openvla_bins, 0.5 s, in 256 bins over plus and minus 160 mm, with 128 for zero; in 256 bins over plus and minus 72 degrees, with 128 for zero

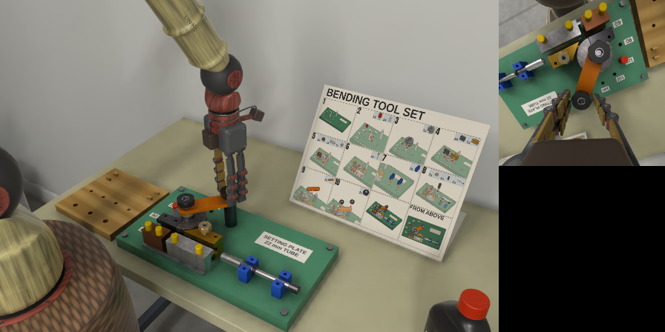R -47 53 1054, 3 83 55, -58 -44 68, 49. Base. Camera 754, -3 -83 -55

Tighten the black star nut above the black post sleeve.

128 127 128 128 128 128 16 128 128 128
